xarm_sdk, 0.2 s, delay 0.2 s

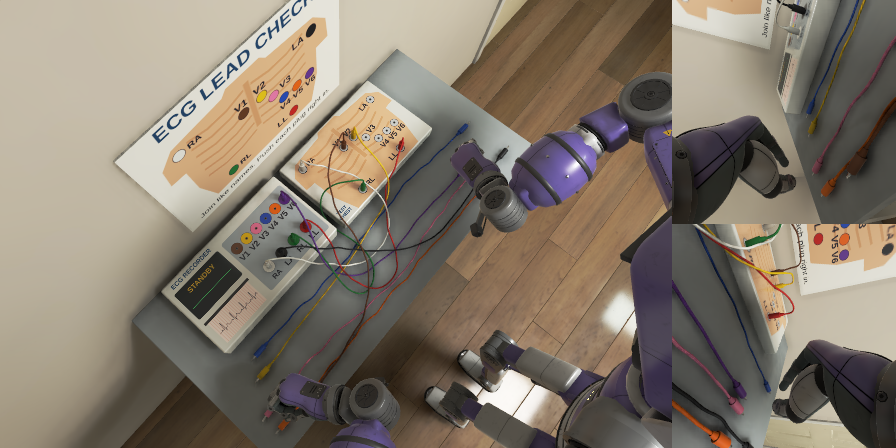R 466 -296 84, 5 -70 -71, 100 -3 9, 6, tips 15 32 124, 16 62 125, 7 43 74, -10 40 66. L 428 383 83, 5 70 -72, -100 -2 -10, 5, tips 15 -32 124, 16 -61 125, 7 -43 74, -10 -40 66. Base. Camera 401 243 1054, 20 -21 -96, -75 -66 -1
right.set_servo_cartesian([466.1, -296.3, 84.3, 172.7, 43.9, 83.5])
right.set_gripper_position(49)
right.move_thumb(14.9, 32.0, 123.8)
right.move_index(15.8, 61.7, 125.4)
right.move_middle(6.7, 43.3, 73.9)
right.move_ring(-10.0, 40.3, 66.1)
left.set_servo_cartesian([428.4, 382.8, 82.9, -172.4, 43.7, -83.3])
left.set_gripper_position(48)
left.move_thumb(15.3, -31.9, 124.2)
left.move_index(15.6, -61.5, 125.2)
left.move_middle(6.6, -43.3, 74.4)
left.move_ring(-9.8, -40.3, 65.6)
base.move(0.0, 0.0, 0.0)

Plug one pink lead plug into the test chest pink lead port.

right.set_servo_cartesian([450.8, -301.0, 59.9, 171.8, 54.4, 83.3])
right.set_gripper_position(50)
right.move_thumb(14.9, 31.8, 123.9)
right.move_index(15.7, 61.6, 125.3)
right.move_middle(6.6, 43.3, 74.0)
right.move_ring(-10.0, 40.4, 65.6)
left.set_servo_cartesian([411.0, 399.9, 58.2, -171.7, 53.9, -83.4])
left.set_gripper_position(51)
left.move_thumb(15.1, -31.7, 124.2)
left.move_index(15.6, -60.9, 125.1)
left.move_middle(6.6, -43.4, 74.5)
left.move_ring(-9.8, -40.4, 65.0)
base.move(0.0, 0.1, 0.0)
